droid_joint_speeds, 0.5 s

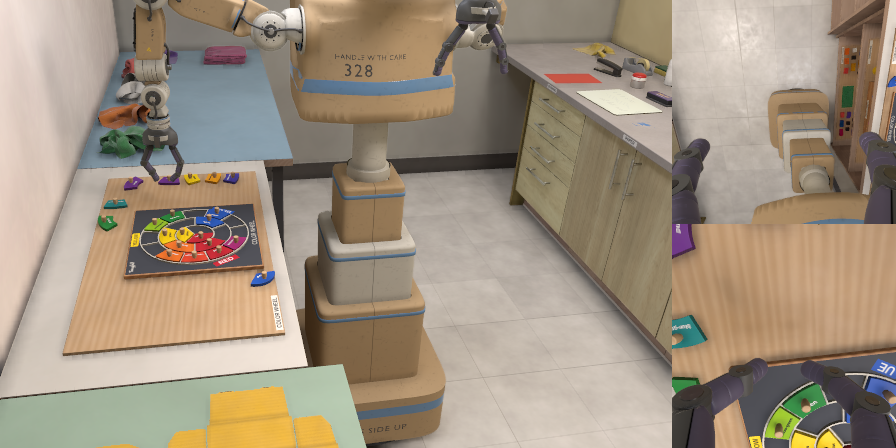R joints 11 116 -106 117 4 -2 2, -22 -577 104, 0 0 -100, 17 99 0, 28, tips 0 -22 146, 0 22 146. L joints 157 -8 -146 75 -37 79 -92, 392 109 509, 0 0 -100, 0 -100 0, 126, tips 0 75 146, 0 -74 147. Torso joints 555. Base. Camera 1689 -435 897, -85 17 -49, 18 98 3

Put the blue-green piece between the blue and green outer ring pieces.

[0.00, 0.00, -0.01, 0.00, 0.01, 0.00, 0.00, 0.77, 0.000, 0.000, 0.000, 0.000, 0.000, 0.000, 0.01, 0.00, 0.01, 0.01, 0.00, 0.00, 0.00, 0.00, 0.000, 0.000, 0.000, 0.000, 0.000, 0.000, 0.000, -0.059, 0.000, 0.000]
